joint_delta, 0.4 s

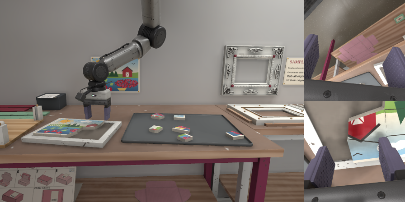R joints -38 23 5 105 23 -67 143, 140 -390 60, 0 0 -100, 63 -78 0, 65. L joints 48 -2 -61 69 40 -96 56, 525 -64 276, 0 0 -100, 0 -100 0, 94. Torso joints 677. Base. Camera 530 309 292, -68 -70 -21, -71 70 1

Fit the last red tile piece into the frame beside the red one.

R412586419529494597336500 B500500500
